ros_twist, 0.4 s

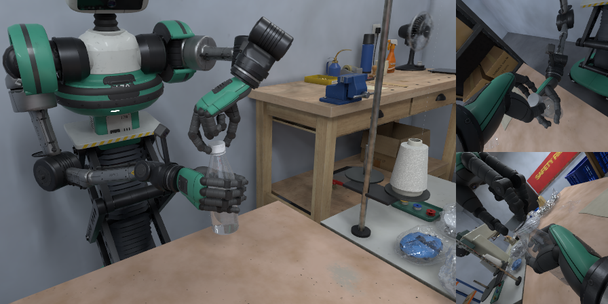R 573 87 168, 47 88 -8, 88 -47 8, 13, tips 16 35 121, 21 66 124, 4 61 122, -12 68 122, -29 93 108. L 553 46 252, -3 3 -100, 38 93 2, 29, tips 29 -25 123, 26 -72 125, 4 -66 124, -10 -43 57, -22 -41 52. Camera 1102 -283 474, -79 51 -35, 55 83 -3

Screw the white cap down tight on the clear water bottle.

right_twist: {linear: {x: -0.001, y: 0.001, z: -0.005}, angular: {x: 0.01, y: 0.01, z: 0.01}}
right_gripper: {position: 0.000}
right_thumb: {thumb_x: 0.000, thumb_y: 0.000, thumb_z: 0.000}
right_index: {index_x: 0.000, index_y: 0.000, index_z: 0.000}
right_middle: {middle_x: 0.000, middle_y: 0.000, middle_z: 0.000}
right_ring: {ring_x: 0.000, ring_y: 0.000, ring_z: 0.000}
right_little: {little_x: 0.000, little_y: 0.000, little_z: 0.000}
left_twist: {linear: {x: 0.000, y: -0.001, z: 0.004}, angular: {x: 0.00, y: 0.00, z: 0.00}}
left_gripper: {position: 0.045}
left_thumb: {thumb_x: -0.023, thumb_y: 0.014, thumb_z: 0.002}
left_index: {index_x: -0.005, index_y: -0.007, index_z: 0.002}
left_middle: {middle_x: 0.003, middle_y: -0.019, middle_z: 0.002}
left_ring: {ring_x: 0.000, ring_y: 0.002, ring_z: 0.009}
left_little: {little_x: 0.000, little_y: 0.003, little_z: 0.008}
